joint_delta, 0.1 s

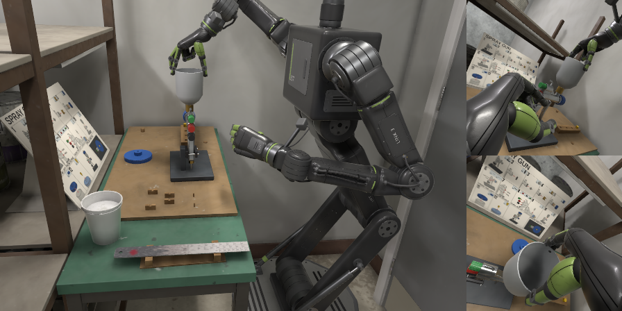R joints 133 38 -112 127 -98 80 -82, 420 -127 335, 2 -1 -100, 98 -19 2, 85, tips 14 -3 125, 24 99 126, 6 95 125, -10 41 58, -21 40 52. L joints -34 17 0 134 103 -41 -18, 277 62 197, 7 -98 -16, -92 0 -39, 14, tips 16 -26 124, 15 -67 125, 7 -44 73, -10 -40 66, -22 -39 60. Torso joints 455. Base. Camera 477 998 534, -17 -90 -40, -98 17 4

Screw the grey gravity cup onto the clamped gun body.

R502461498480524549590485t502513502i499496501m500491500r499501499l500500500 L500500500500500500500499t500500500i500500500m500500500r500500500l500500500 B500500500
